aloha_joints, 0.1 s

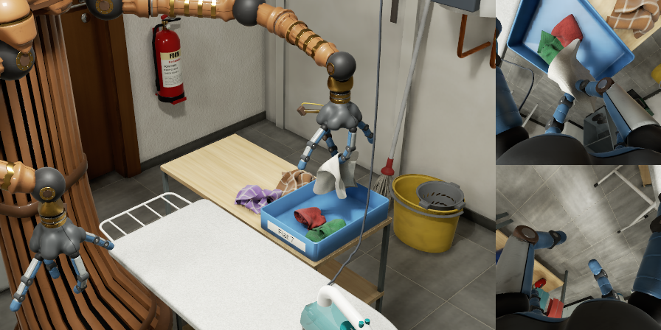R joints 101 95 -122 134 70 -64 54, 348 -505 997, 0 0 -100, 95 -31 0, 66, tips 0 -43 179, 146 0 157, 0 43 179, -146 0 157. L joints 25 86 -98 62 92 -78 4, 866 165 1080, 3 -6 -100, -84 54 -6, 0, tips 0 6 177, 140 0 161, 1 -13 179, -140 0 161. Torso joints 483. Base. Camera 1269 -1575 2124, -32 80 -52, 93 36 -2
[0.445, 1.505, -1.706, 1.081, 1.610, -1.354, 0.063, 0.00, 0.000, 0.006, 0.177, 0.140, 0.000, 0.161, 0.001, -0.013, 0.179, -0.140, 0.000, 0.161, 1.767, 1.655, -2.135, 2.339, 1.216, -1.114, 0.946, 0.34, 0.000, -0.043, 0.179, 0.146, 0.000, 0.157, 0.000, 0.043, 0.179, -0.146, 0.000, 0.157, 0.483, 0.000, 0.000, 0.000]

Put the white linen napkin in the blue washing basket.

[0.422, 1.484, -1.697, 0.987, 1.606, -1.318, 0.039, 0.00, 0.000, 0.003, 0.175, 0.140, 0.000, 0.160, 0.000, -0.002, 0.172, -0.140, 0.000, 0.161, 1.767, 1.655, -2.136, 2.338, 1.216, -1.113, 0.946, 0.34, 0.000, -0.042, 0.178, 0.146, 0.000, 0.157, 0.000, 0.043, 0.179, -0.146, 0.000, 0.158, 0.484, 0.000, 0.000, 0.000]
